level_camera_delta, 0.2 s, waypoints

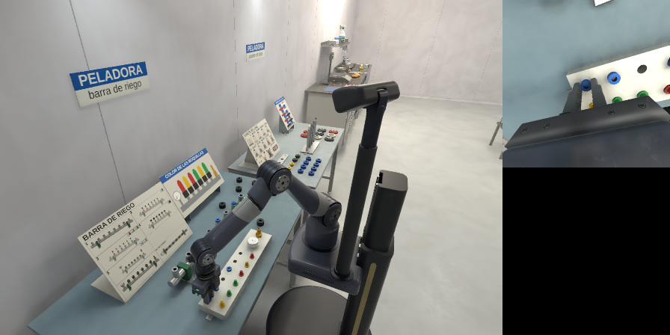R -162 881 654, -1 100 0, 43 0 90, 20. Base. Camera 925, 0 47 88, 100 1 0

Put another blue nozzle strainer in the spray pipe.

R500483500500500500495
